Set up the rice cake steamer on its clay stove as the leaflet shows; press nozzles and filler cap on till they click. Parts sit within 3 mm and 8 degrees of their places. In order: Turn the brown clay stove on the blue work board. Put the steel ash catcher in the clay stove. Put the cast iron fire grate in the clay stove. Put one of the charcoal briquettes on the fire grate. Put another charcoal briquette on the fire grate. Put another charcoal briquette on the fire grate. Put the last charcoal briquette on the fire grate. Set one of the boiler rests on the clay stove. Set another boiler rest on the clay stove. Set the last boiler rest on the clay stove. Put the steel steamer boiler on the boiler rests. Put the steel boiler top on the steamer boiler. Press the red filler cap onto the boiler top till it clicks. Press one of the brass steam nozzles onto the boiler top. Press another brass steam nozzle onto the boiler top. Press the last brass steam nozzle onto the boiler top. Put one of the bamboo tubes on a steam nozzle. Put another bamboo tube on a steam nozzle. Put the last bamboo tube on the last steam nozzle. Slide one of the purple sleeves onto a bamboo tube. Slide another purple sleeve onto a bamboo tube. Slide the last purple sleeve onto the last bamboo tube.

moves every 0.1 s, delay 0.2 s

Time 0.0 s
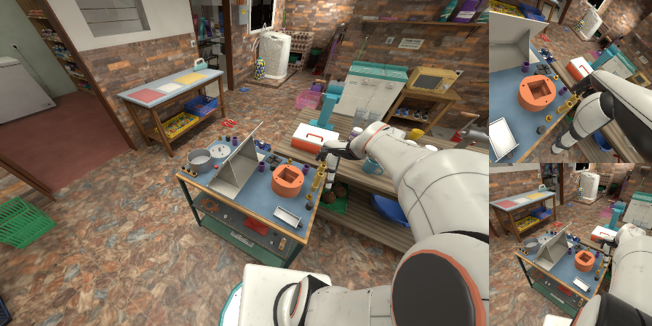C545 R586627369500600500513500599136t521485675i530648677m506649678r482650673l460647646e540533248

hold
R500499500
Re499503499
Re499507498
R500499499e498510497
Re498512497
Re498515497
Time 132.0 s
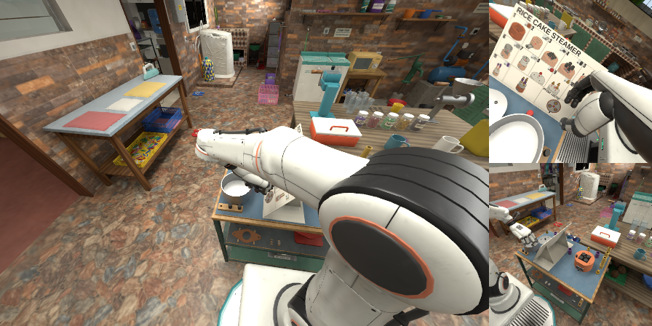C545 R511639354506599512600494502038t522536677i534596678m509596678r486557594l470555585e534534268

R467536490501486502500
R473529492500489502500
R481521494500493502500
R492510497500496502500
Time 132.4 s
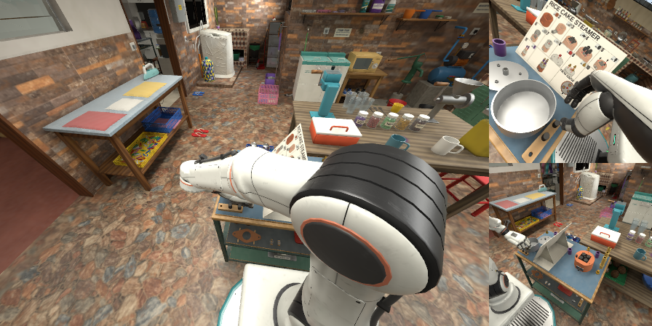C545 R497655350503599514597494522038t522536677i534596678m509596678r486557594l470555585e527535271

hold
R501499500500500502500
hold
hold
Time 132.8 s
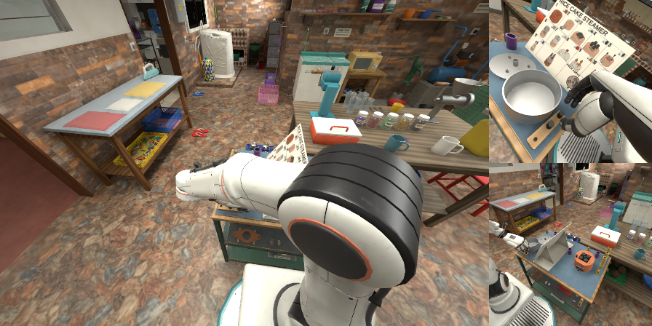C545 R494657349501599515597495525038t522536677i534596678m509596678r486557594l470555585e526536271

hold
hold
R501500500
R502500501
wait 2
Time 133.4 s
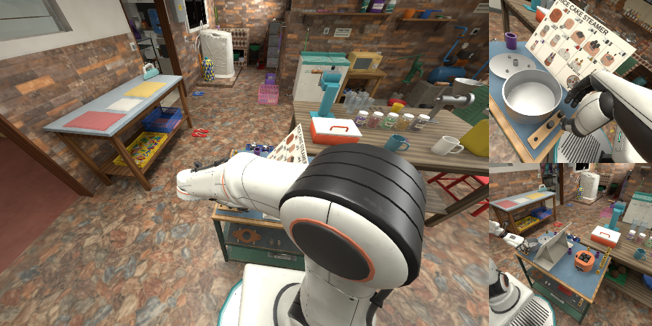C545 R494657349501599515597496525038t522536677i534596678m509596678r486557594l470555585e526536271

hold
R503510500t500506500i500494500m500495500
R504521501
R504526502500500499500t500506500i499494500m500495500
R503522502t500505500i500494500m500495500
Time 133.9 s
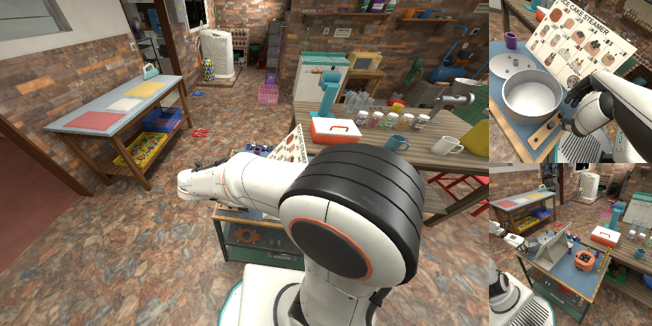C545 R495661350501599515597496525032t522540677i534593678m509593678r486557594l470555585e524536274

R502513501t499505500i500494500m500495500
Rt499505500i500494500m500495500
Rt500505500i500494500m500495500
Rt500505500i500494500m500495500
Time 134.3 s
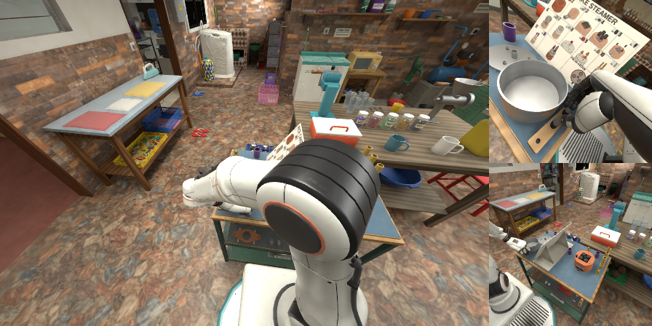C545 R496669350502599515597495525017t521547677i534584678m509586678r486557594l470555585e521538277

Rt500501500i500494500m500495500
Ri499499499m500495500
Ri499500499m500495500
Rt501503499i499498499m500499500
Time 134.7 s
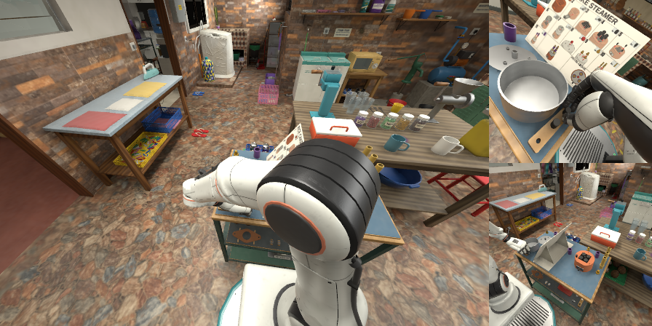C545 R496669350502599515597495525011t521548677i534580679m509580678r486557594l470555585e521538277

Rt501509498i499493499m500499499r500500499l500500499
Rt501513496i499491498m500497497r500500496l501500496
Rt501513496m500496497
Rm499495498r500500496l501501496
